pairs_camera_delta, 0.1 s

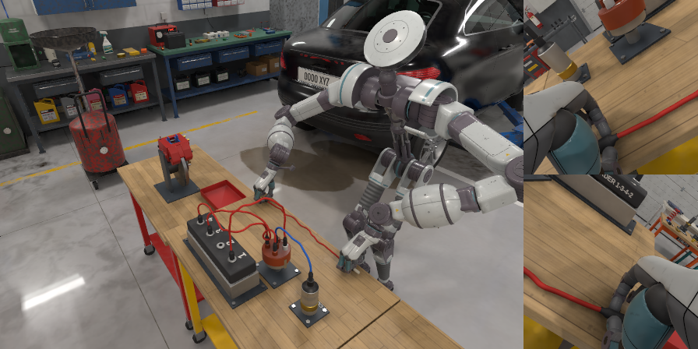R 14 133 1716, 3 85 53, -80 33 -49, 0, tips 24 46 130, 29 73 133, 9 54 82. L 342 363 1316, 4 85 53, 82 -33 47, 6, tips 24 -39 133, 27 -76 134, 9 -54 93. Base. Camera 1009, -4 -85 -52

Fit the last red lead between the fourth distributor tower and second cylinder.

R: position x=+0 y=+2 z=+1 rotation rx=+0.3 ry=+0.1 rz=-0.1 thumb thumb_x=+4 thumb_y=+20 thumb_z=-11 index index_x=+3 index_y=-22 index_z=-13 middle middle_x=+0 middle_y=+0 middle_z=-3 | L: position x=+1 y=+3 z=+2 rotation rx=+0.1 ry=+0.2 rz=-0.3 grip=-2 thumb thumb_x=+0 thumb_y=-4 thumb_z=-2 index index_x=+0 index_y=+2 index_z=-1 middle middle_x=+0 middle_y=+0 middle_z=-1 | base forward=+0 left=+0 turn_left=+0.0
